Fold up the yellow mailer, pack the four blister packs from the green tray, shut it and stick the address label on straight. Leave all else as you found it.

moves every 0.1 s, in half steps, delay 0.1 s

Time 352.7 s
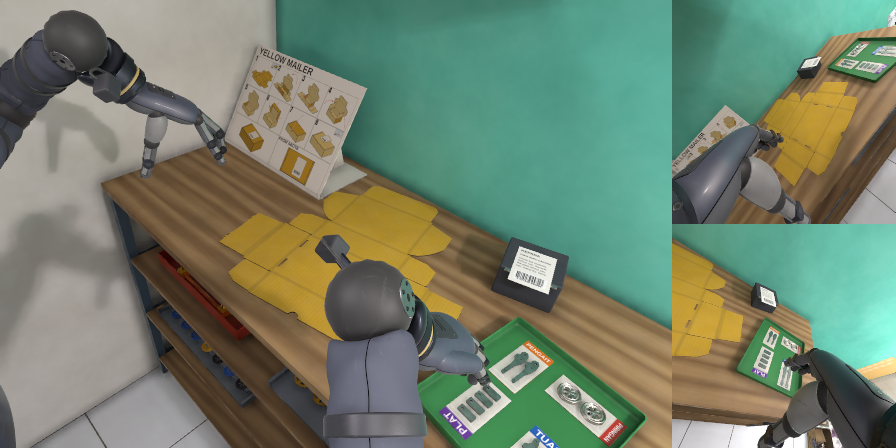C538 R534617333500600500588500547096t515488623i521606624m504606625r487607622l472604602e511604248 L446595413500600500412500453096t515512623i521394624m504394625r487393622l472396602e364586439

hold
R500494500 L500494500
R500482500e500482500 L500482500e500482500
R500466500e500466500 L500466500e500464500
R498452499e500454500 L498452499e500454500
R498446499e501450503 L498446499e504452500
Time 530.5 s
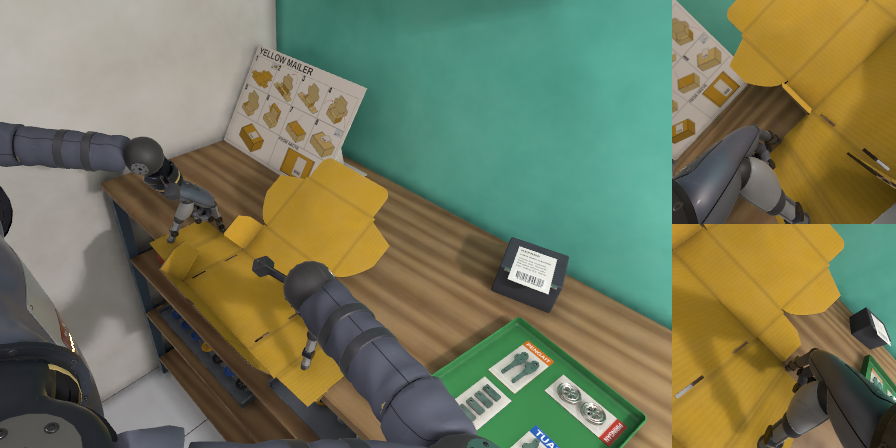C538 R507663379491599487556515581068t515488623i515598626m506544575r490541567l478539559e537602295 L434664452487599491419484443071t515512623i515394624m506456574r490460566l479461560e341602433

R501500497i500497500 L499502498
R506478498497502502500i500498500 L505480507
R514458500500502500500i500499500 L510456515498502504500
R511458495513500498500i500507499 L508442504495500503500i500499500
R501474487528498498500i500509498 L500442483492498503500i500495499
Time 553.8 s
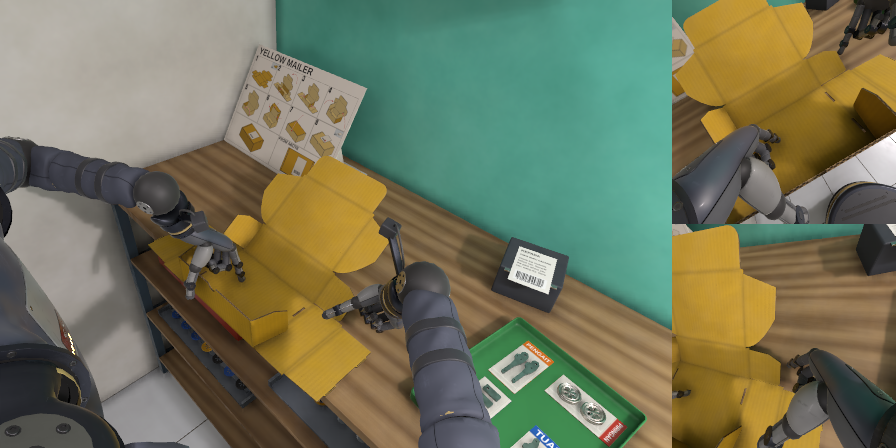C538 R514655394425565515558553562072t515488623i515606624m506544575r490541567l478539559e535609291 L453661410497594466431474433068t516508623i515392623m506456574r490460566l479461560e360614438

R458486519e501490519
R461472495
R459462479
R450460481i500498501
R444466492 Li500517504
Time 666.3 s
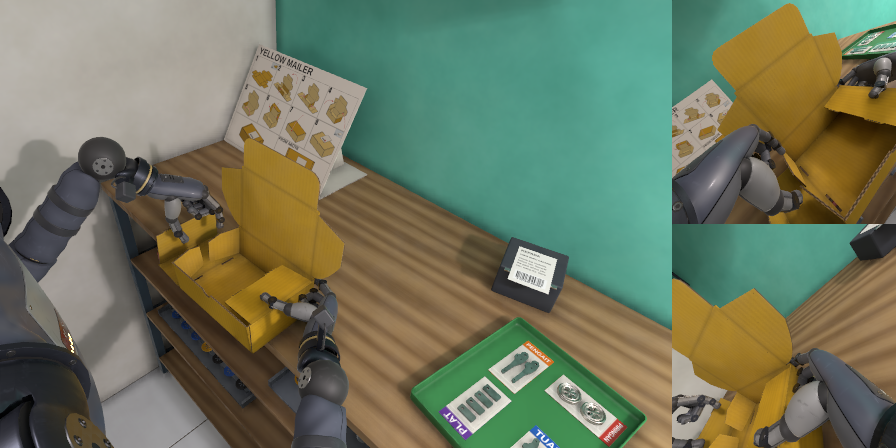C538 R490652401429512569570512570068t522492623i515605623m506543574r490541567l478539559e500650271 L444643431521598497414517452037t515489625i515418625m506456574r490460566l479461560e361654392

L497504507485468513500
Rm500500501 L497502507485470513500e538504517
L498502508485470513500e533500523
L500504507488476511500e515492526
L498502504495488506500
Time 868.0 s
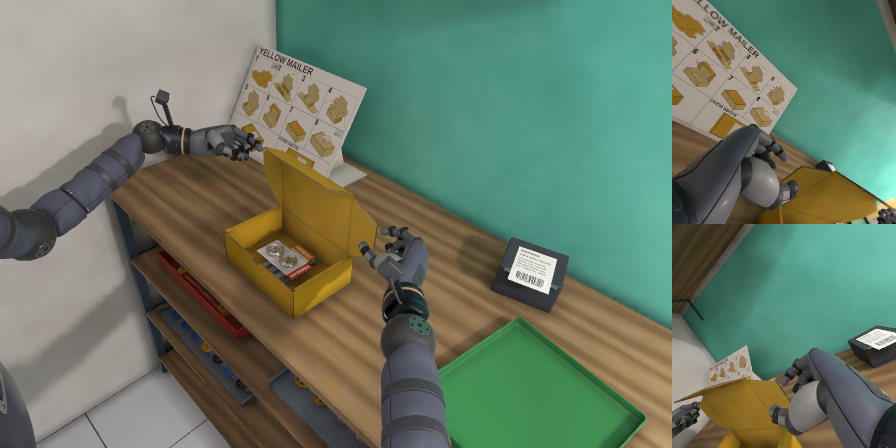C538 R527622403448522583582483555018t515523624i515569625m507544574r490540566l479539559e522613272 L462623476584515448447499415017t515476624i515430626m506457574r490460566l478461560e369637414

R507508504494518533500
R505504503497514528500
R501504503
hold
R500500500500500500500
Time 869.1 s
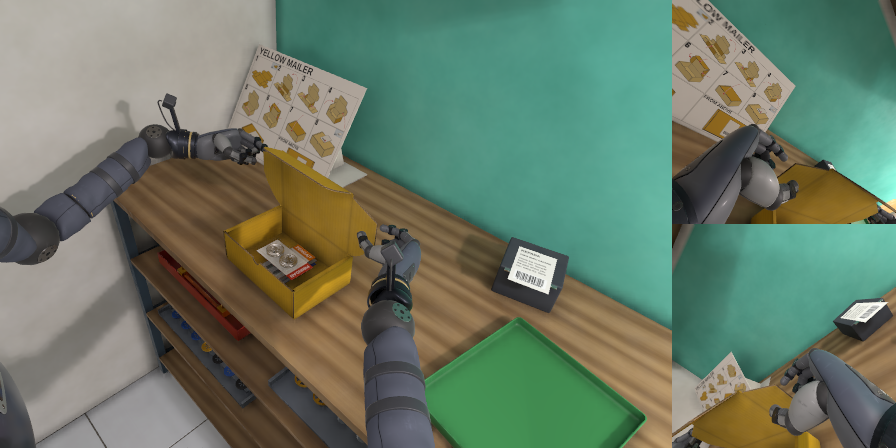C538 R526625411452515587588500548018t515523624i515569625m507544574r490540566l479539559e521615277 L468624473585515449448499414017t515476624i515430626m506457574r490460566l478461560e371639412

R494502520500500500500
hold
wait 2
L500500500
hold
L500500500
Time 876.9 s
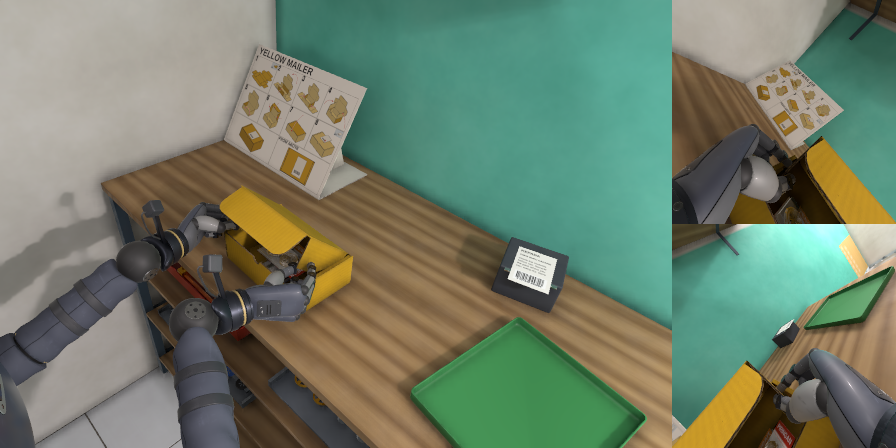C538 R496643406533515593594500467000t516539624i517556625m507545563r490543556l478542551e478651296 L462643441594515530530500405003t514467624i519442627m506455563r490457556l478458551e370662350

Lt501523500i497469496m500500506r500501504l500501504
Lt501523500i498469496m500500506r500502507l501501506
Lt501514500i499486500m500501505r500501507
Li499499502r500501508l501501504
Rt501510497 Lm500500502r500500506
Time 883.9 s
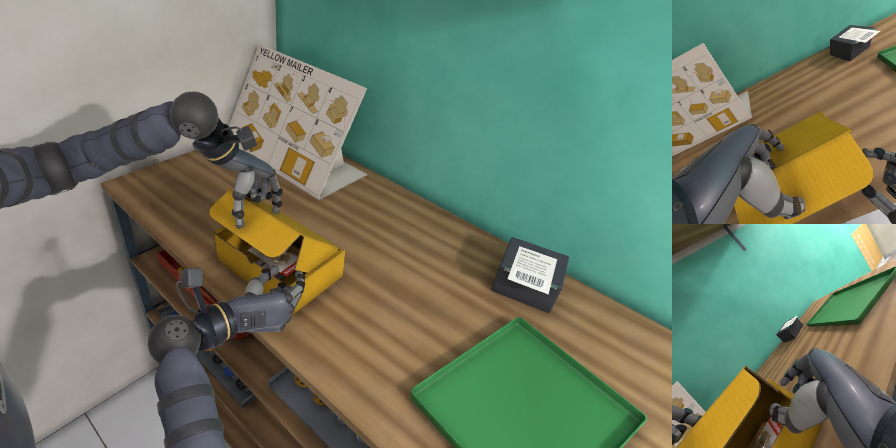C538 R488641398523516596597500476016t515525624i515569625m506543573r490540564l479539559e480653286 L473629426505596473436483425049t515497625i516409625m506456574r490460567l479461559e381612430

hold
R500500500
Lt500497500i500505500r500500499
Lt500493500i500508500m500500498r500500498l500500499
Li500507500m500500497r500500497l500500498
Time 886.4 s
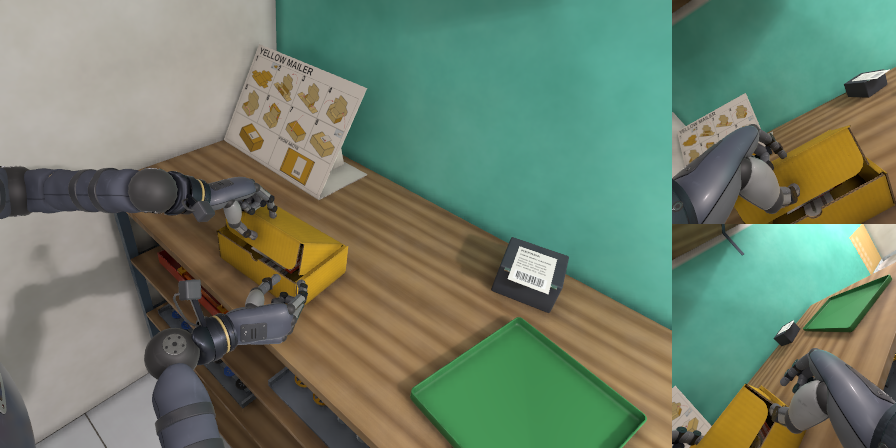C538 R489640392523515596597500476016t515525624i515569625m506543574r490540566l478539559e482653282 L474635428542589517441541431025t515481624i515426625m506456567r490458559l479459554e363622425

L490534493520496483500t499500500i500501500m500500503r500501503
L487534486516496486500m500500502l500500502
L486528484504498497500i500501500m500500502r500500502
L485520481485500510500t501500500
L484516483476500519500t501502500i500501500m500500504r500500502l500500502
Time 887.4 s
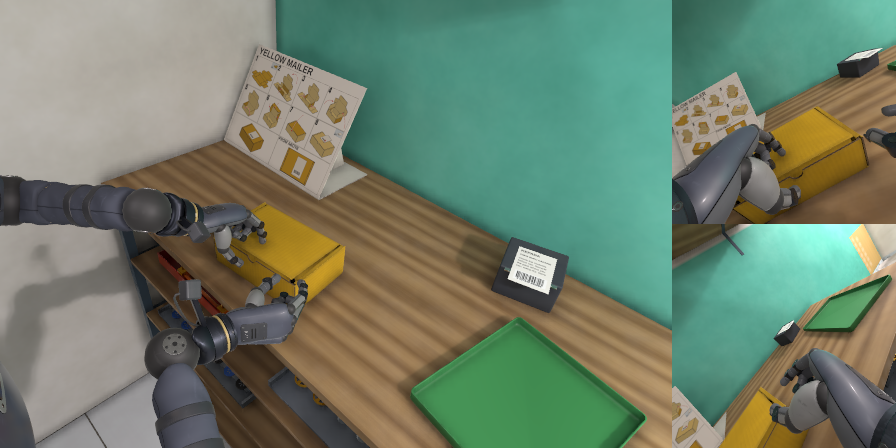C538 R489640392523515596597500476016t515525624i515569625m506543574r490540566l478539559e482653282 L468648421533594507439526425030t515483624i515420625m506456574r490459565l478460559e361625423

Li501505500
hold
Li501507500
R504500500497496494500 L499496497t500492500i500509500
R512496499491490482500 L495474493496498503500t500490500i500512500
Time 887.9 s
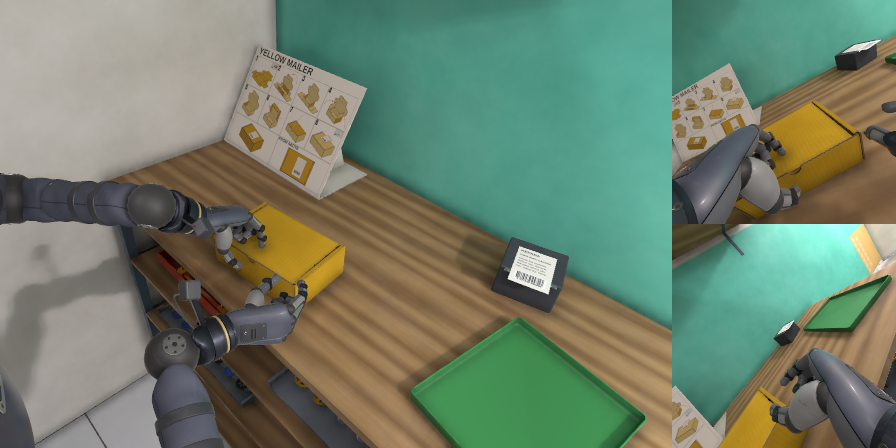C538 R489640392523515596597500477016t515525624i515569625m506543574r490540566l478539559e482653282 L468649421530595504438522424030t515483624i515420625m506456574r490459566l479461559e362624423

R515494497487484473500 L493456496t500496500i500511500
R516492495485484472500 L492454507498504504500t500497500i500504500
R516492495485484472500e551472477 L492466520497510505500t500498499i500503499
R515494497484484471500 L490478533496514507500t501485496i502513496m500500498r500500498l500500498
R517494498484482471500 L490484540495516509500t500499500i500501500m499500500r500500501l500499500
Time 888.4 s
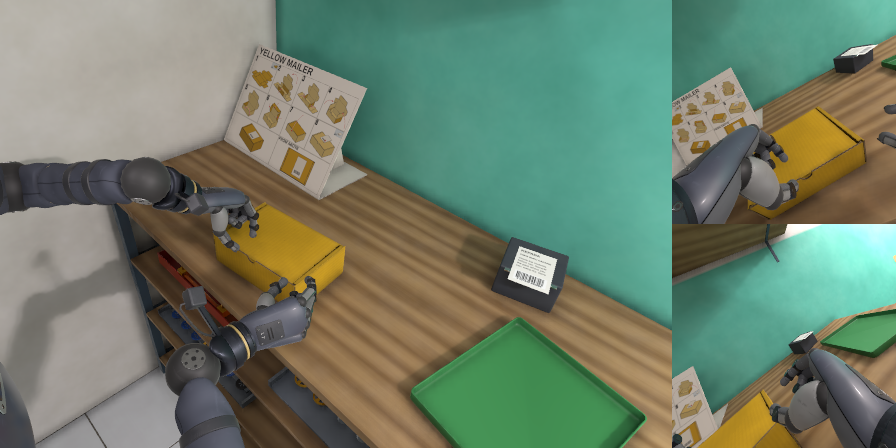C538 R493638391514524596595471494016t515525624i515569625m506543574r490540566l478539559e494647275 L465639424525597499433517427011t515472623i516435624m506456574r490459565l479461559e361618427

R515492497485482472500 L489484542494516511500t501491498i501509498m500500498r500500499l500500499
R516492495485484472500 L489484542494516511500t499506502i498494502m500500501r500500501l500500501
R516494495485484472500e542462479 L489484542495516509500t500494499i500505499m500500499r500500499l500500499
R517494498485484472500 L489484542494516508500t499506502i499494502m500500501r500500501l500500501
R516494499485482472500 L488486541494516508500m500500501
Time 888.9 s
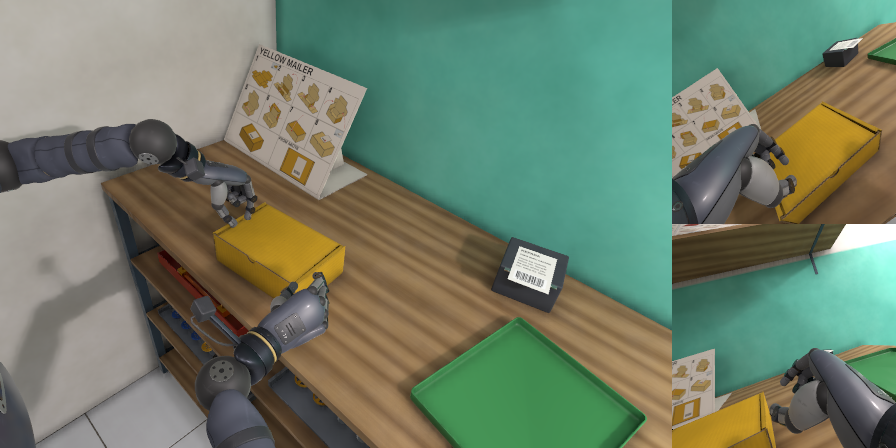C538 R498637391507535593584447514016t515525624i515569625m506543574r490540566l478539559e506637269 L462635435515598491422506438005t515468623i516439624m506456573r490459565l479461559e357610430

R515492497485482472500 L490484540495518509500
R513492496485484472500 L490484540495518509500
R515492497485484472500 L490486540495516509500
R515492497486484470500e532456485 L489486542494516511500
R515494497485482472500 L490486540494516511500
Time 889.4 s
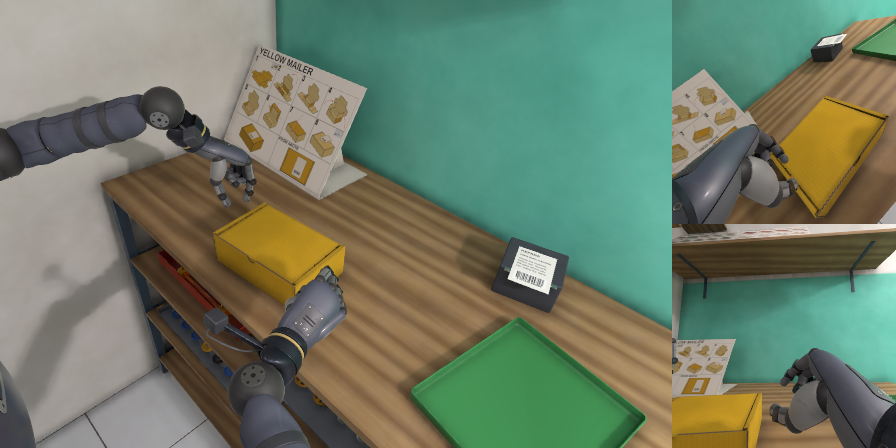C538 R501636390504547588563430534016t515525624i515569625m506543574r490540566l478539559e514627264 L459631446504599484413496451013t515473625i515434626m506456574r490459566l478461560e359606432

R514494498485482472500 L490486540495516509500
R515492497485484472500 L489486539495516509500
R513492496484484471500 L489484539495516509500
R513492498484484471500 L490486540495516509500
R514492498485484472500 L490486540494516511500
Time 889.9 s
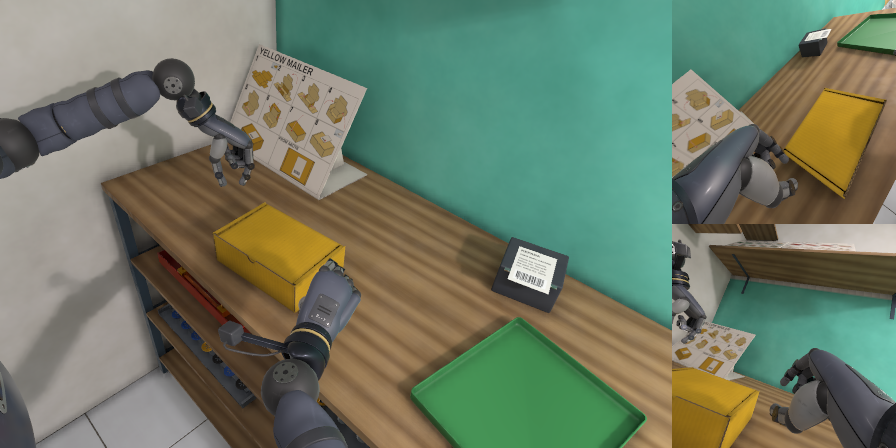C538 R505634389505558581536423553016t515525624i515569625m506543574r490540566l478539559e520616261 L455627456493598479407486465013t515473625i515434626m506456574r490459566l478461560e365602434

R513494498489486478500 L493488530496514507500
L497494514
hold
hold
hold
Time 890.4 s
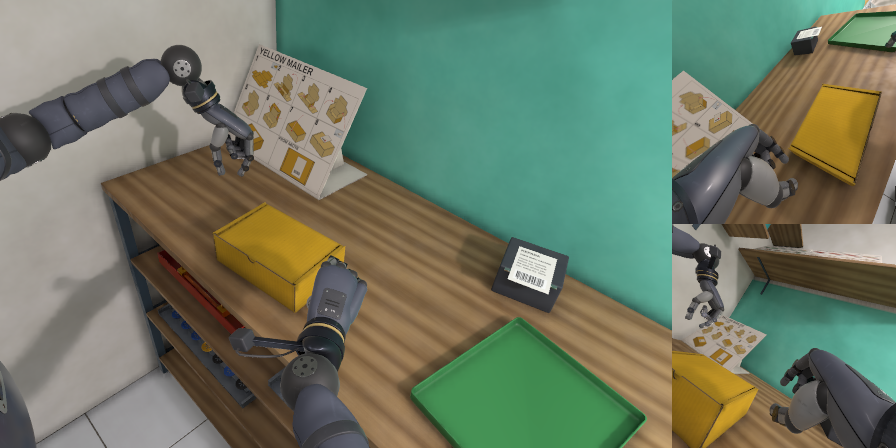C538 R507634388505562578525423559016t515525624i515569625m506543574r490540566l478539559e522611261 L454626460489597478406483472013t515473625i515434626m506456574r490459566l478461560e368601434

hold
hold
R499500502
hold
L498500499499500502500
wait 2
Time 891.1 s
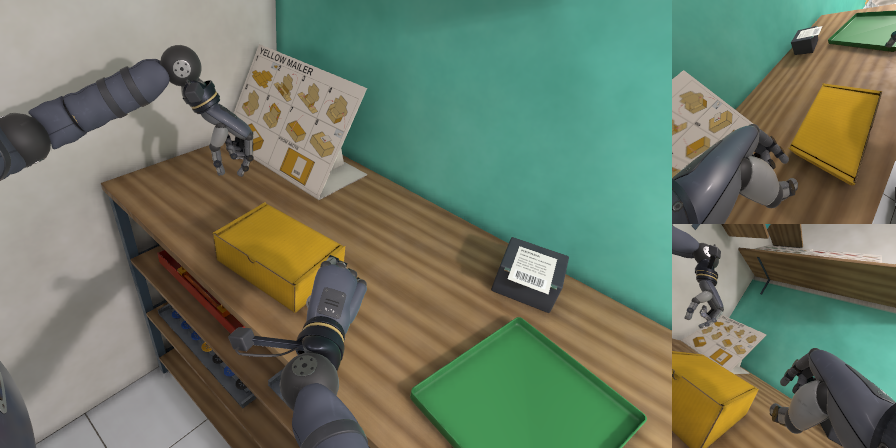C538 R507634389505562578526423559016t515525624i515569625m506543574r490540566l478539559e522612261 L454626460489597478406482472013t515473625i515434626m506456574r490459566l478461560e368601434

R500500500
Re493514496
Re481538490
Re472550488
Re472550490
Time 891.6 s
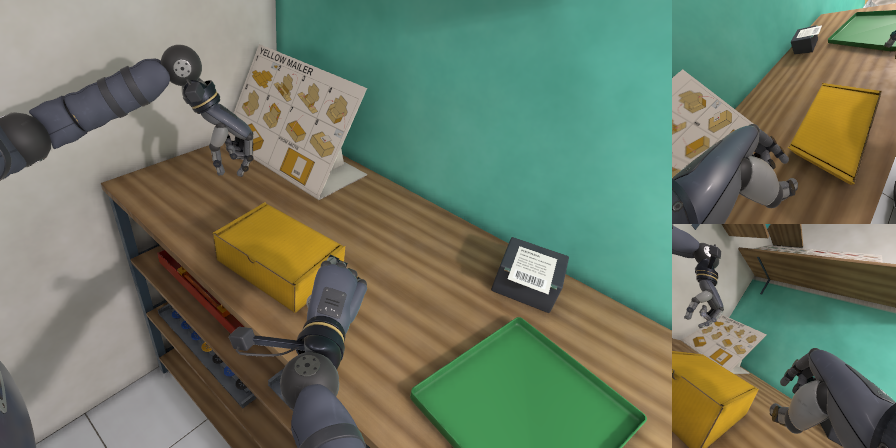C538 R507634389505562578526423559016t515525624i515569625m506543574r490540566l478539559e519618259 L454626460488597478406482472013t515473625i515434626m506456574r490459566l478461560e368600434

Re471548491
Re470546493
Re469544495
Re468542497
Re473534500
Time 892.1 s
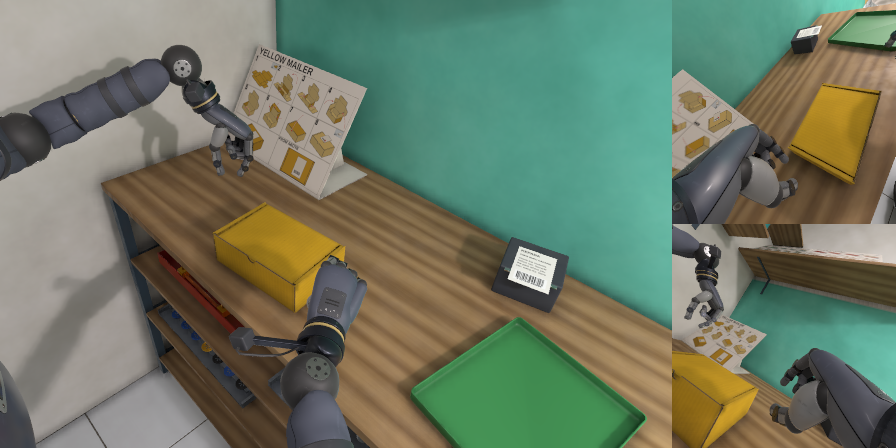C538 R507634389505562578526423559016t515525624i515569625m506543574r490540566l478539559e513628258 L454626460488597478406482472013t515473625i515434626m506456574r490459566l478461560e368601434

hold
hold
hold
hold
B506500504
B520500511
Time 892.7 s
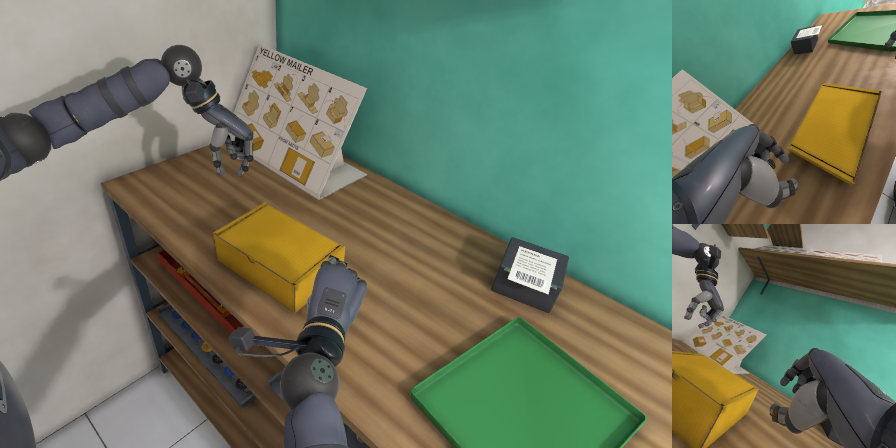C538 R507633389505562579525423559016t515525624i515569625m506543574r490540566l478539559e510632258 L454626460489597478406482471013t515473625i515434626m506456574r490459566l478461560e369601435

B534501520
B540501525
B535501521
B522500513
R492494490501500498500
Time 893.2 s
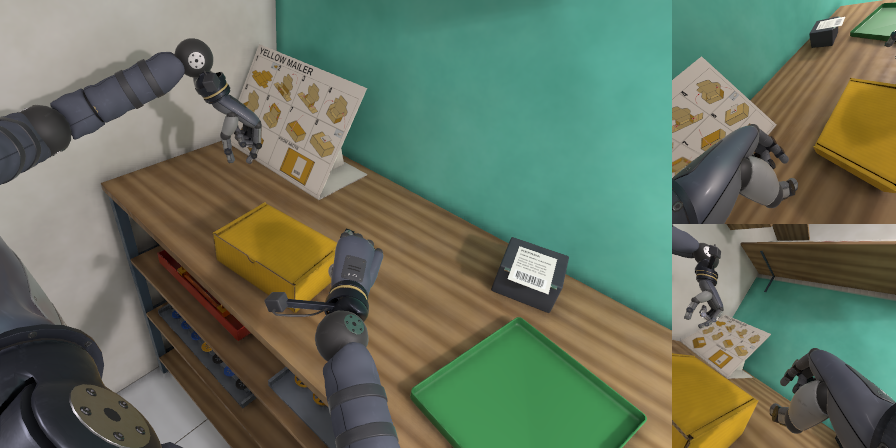C538 R514635410500562578522424561016t515525624i515569625m506543574r490540566l478539559e525632278 L457627478489597477408481465013t515473625i515434626m506456574r490459566l478461560e372601444

R492492486
R495494490
hold
hold
L502504504500500500500
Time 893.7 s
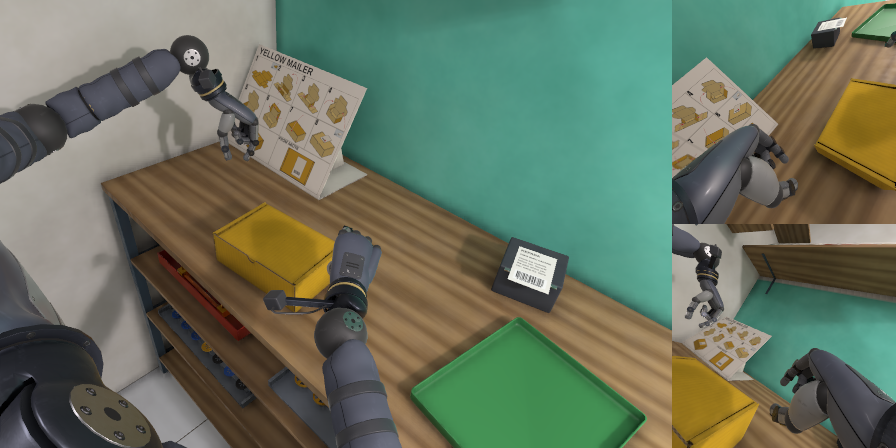C538 R513634408500562579521423560016t515525624i515569625m506543574r490540566l478539559e525632278 L455626476490597477408482465013t515473625i515434626m506456574r490459566l478461560e372601444

hold
hold
hold
hold
R541502487502506497500
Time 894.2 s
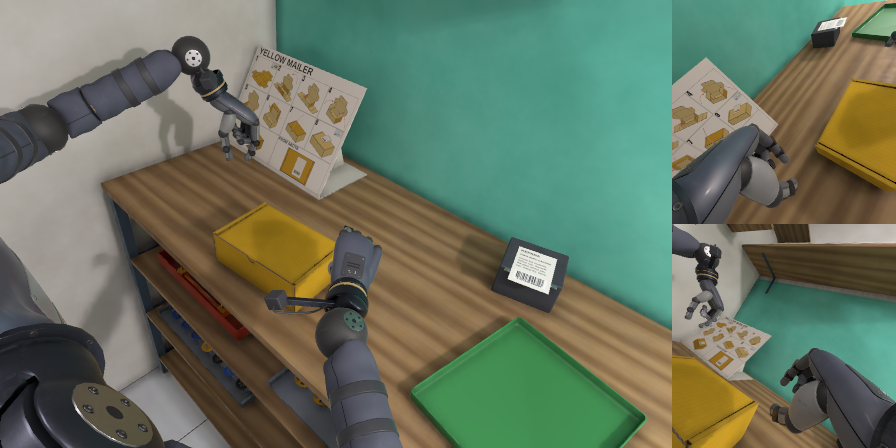C538 R513634408500562579521423560016t515525624i515569625m506543574r490540566l478539559e525632278 L456626476490597477408483465013t515473625i515434626m506456574r490459566l478461560e372601444

R578502473503512495500
R594504466502514492500
R595506467502514492500
R594506469504514493500
R594506469504514493500
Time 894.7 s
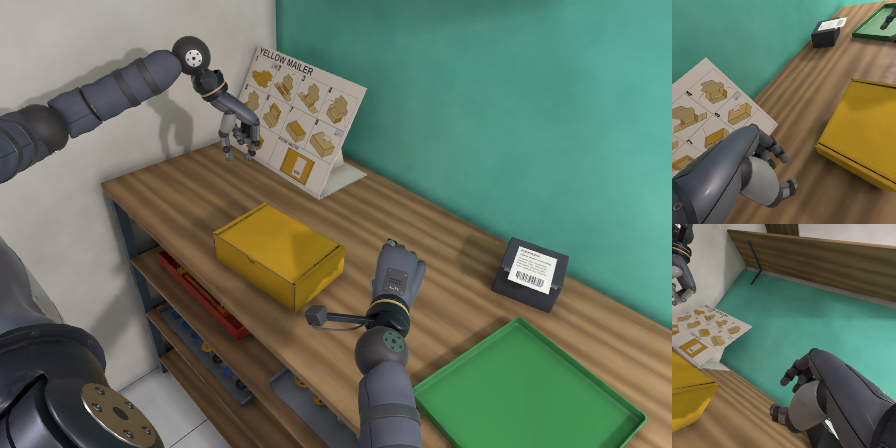C538 R535635401512560579523420556016t515525624i515569625m506543574r490540566l478539559e524631271 L456626476490597477408483465013t515473625i515434626m506456574r490459566l478461560e372601444

R593504468502516492500
R593504468502516492500
R594504469504514490500
R594506469505514491500
R594504469504516493500
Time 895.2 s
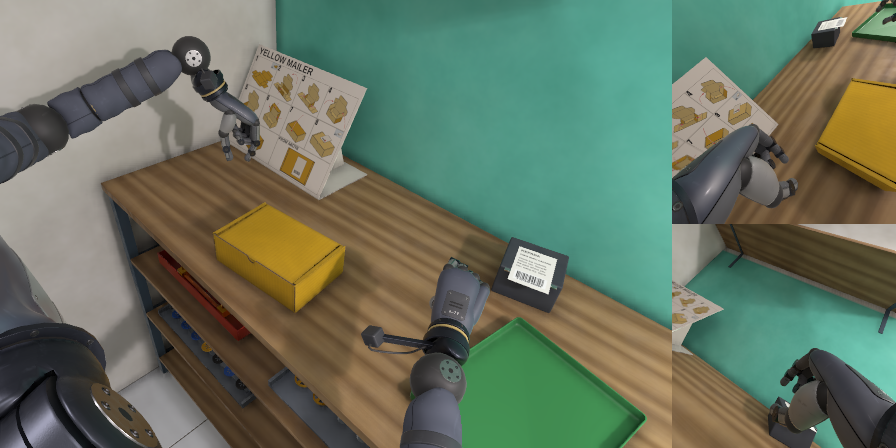C538 R564636392528555579524416549016t515525624i515569625m506543574r490540566l478539559e520635267 L456626476490597477408483465013t515473625i515434626m506456574r490459566l478461560e372601444

R593506468502516492500
R592504470502514492500
R590508476504514493500
R578518506503510495500
R561536538499506497500e494520586
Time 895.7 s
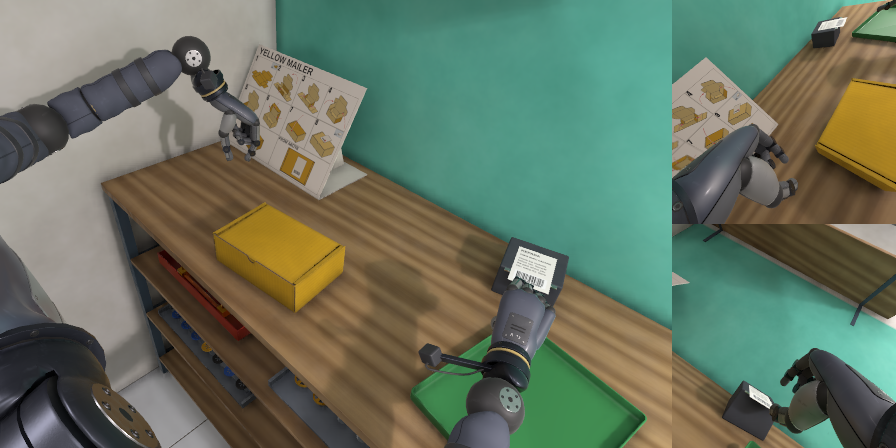C538 R588639386541550576524414544016t515525624i515569625m506543574r490540566l478539559e518638275 L456626476490597478408483465013t515473625i515434626m506456574r490459566l478461560e372601444

R548546563e492516608
R540548569500502500500e493506611
R522528544e497498573
R505510515e499498525
hold
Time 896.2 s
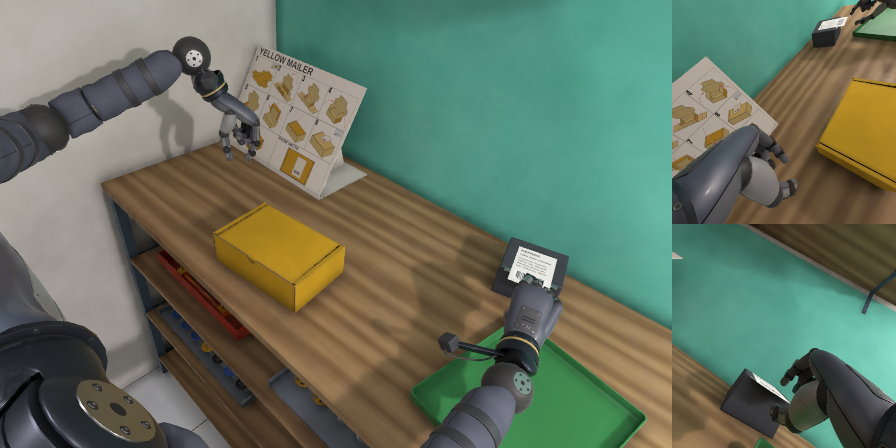C538 R597647399542550576525414544016t515525624i515569625m506543574r490540566l478539559e517640295 L456626477490597477408482465013t515473625i515434626m506456574r490459566l478461560e372601444

hold
hold
hold
R513504520
R525508539500502500500
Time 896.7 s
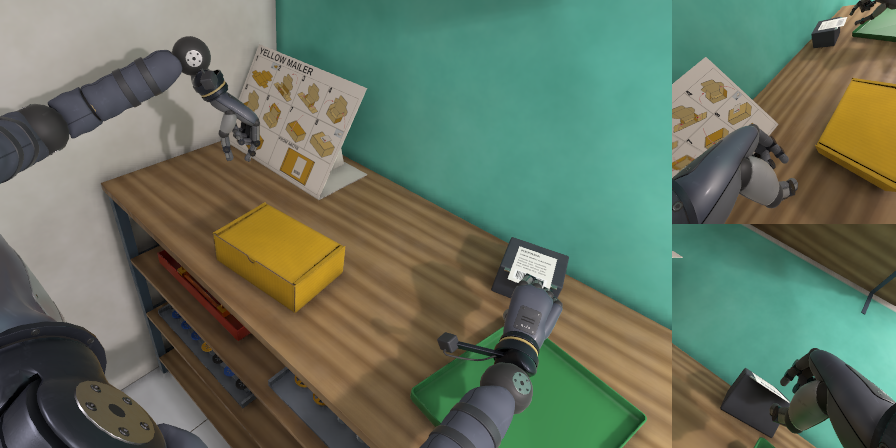C538 R597648399542550575525414544016t515525624i515569625m506543574r490540566l478539559e517640295 L456626476490597477408482465013t515473625i515434626m506456574r490459566l478461560e372601444

R525504544
R518502535
R510498518
R502500504
hold
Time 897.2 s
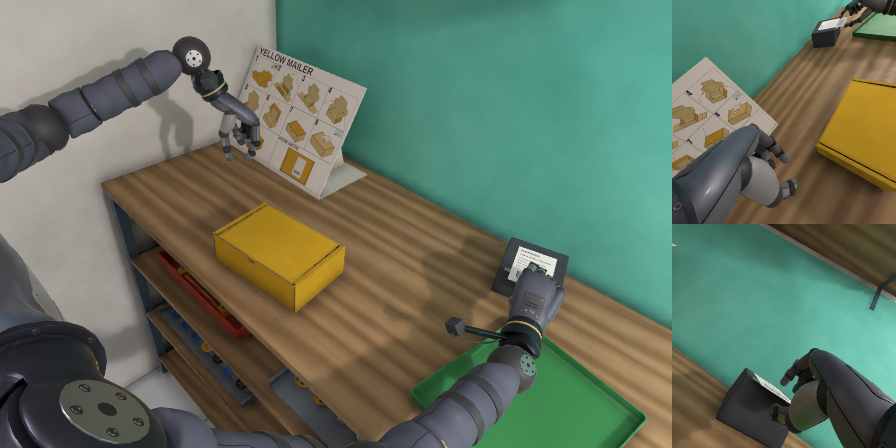C538 R602648408543550575525414544016t515525624i515569625m506543574r490540566l478539559e519634309 L456626476490597477408482465013t515473625i515434626m506456574r490459566l478461560e372601444

hold
Rt500505500i500496500
Ri500495500
Rt500505500i500495500
Rt500505500i500495500
Rt500504500i501495500
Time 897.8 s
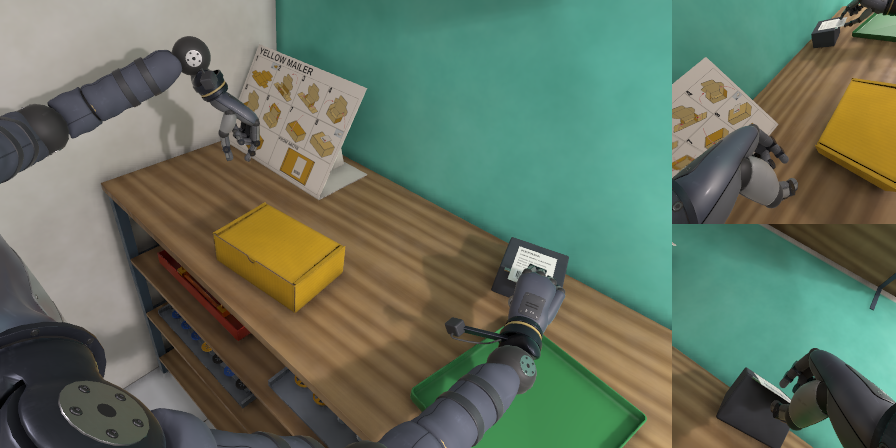C538 R602648407543550575525414544009t515530624i515564626m506543574r490540566l478539559e519634309 L456626476490597477408482465013t515473625i515434626m506456574r490459566l478461560e372601444

Rt500505500i501494500
Rt500505500i501494500
Rt500505500i500495500
Rt500505500i500494500
Rt500505500i501494500
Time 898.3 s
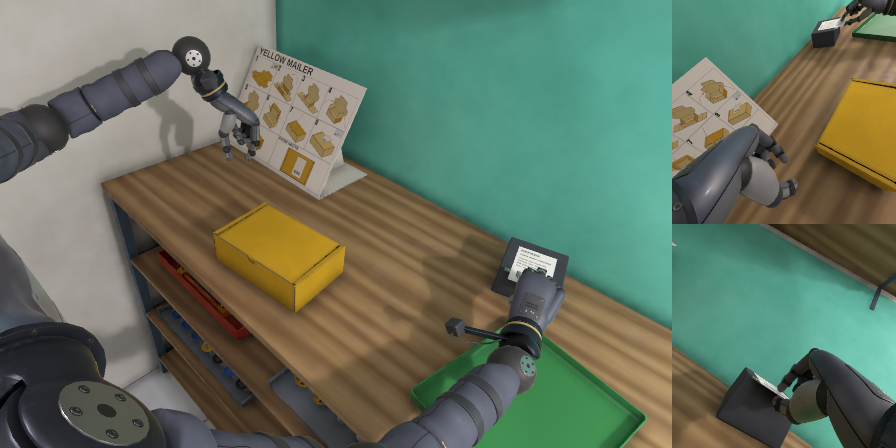C538 R602649407543550575525414544000t515536625i516557626m506543574r490540566l478539559e519635309 L456626476490597477408482465013t515473625i515434626m506456574r490459566l478461560e372601444

Rt500505500
Rt501509497i502490496
Rt503525488i505475487m500500497r500500498l501500498
Rt505538477i508463475r500500497
Rt506541474i509460471m500500497l501500497
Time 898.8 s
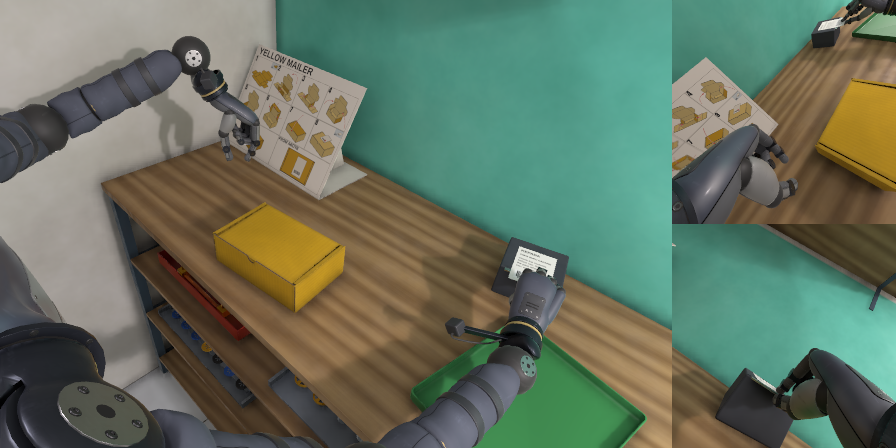C538 R602648407543550575525413543000t515539625i517552626m506543574r490540565l478539559e519634309 L456626476490597477408483465013t515473625i515434626m506456574r490459566l478461560e372601444

Rt506538476m500500497r500500497
Rt506537477m500500497r500500497l501500498
Ri509460472m500500497l500500498
Rm500500497r500500497l500500498
Rm500500497l500500498
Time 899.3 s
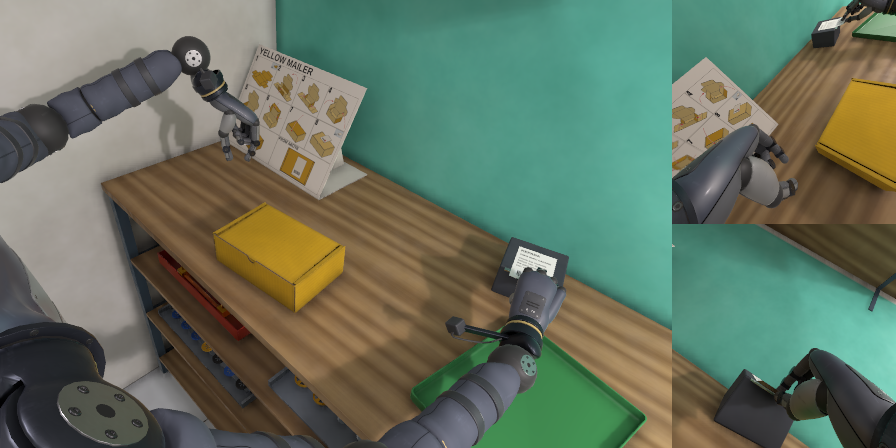C538 R602648407543550575525413543000t515543623i517553625m506544569r490540561l479539555e519634309 L456626476490597477408483465013t515473625i515434626m506456574r490459566l478461560e372601444

hold
R498508499t506536478m500500497r500501498l500501498
R498506499
R498494496
R496482495m500501498r500501499l500501499
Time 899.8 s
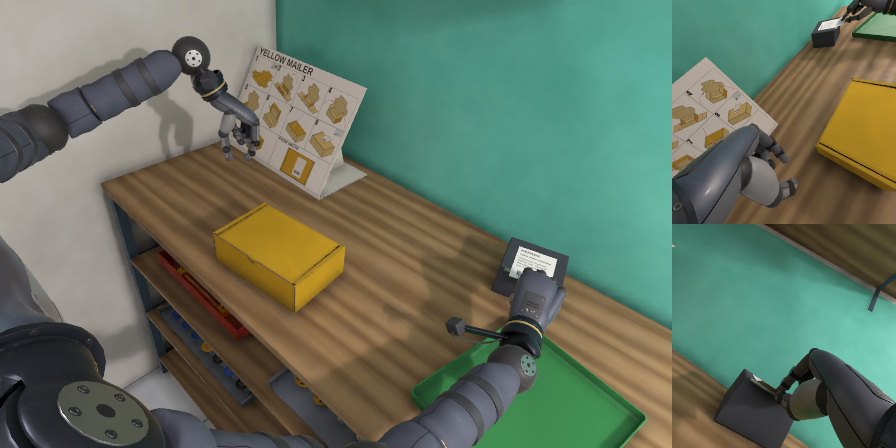C538 R602647407543550575525413543000t515543623i517553625m506544564r490541557l478540552e519634308 L456626476490597477408482465013t515473625i515434626m506456574r490459566l478461560e372601444

R494468491
R494458487
R496450488r500501499l500501499
R496446491t506534479i509459471
R494440491
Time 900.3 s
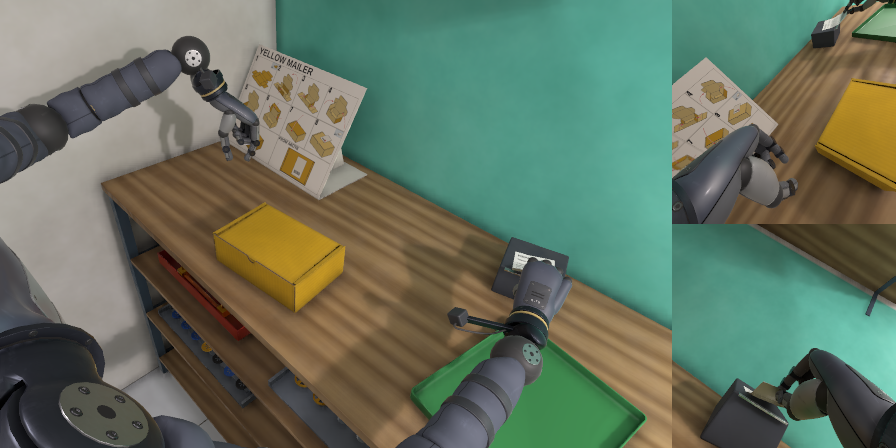C538 R601637405543550575525414544000t515545622i517552625m506545562r490542556l478542551e523633299 L456626476490597477408483465013t515473625i515434626m506456574r490459566l478461560e372601444

R491434488
R482426484
R466426483
R437454496501500498500
R409488514503502499500
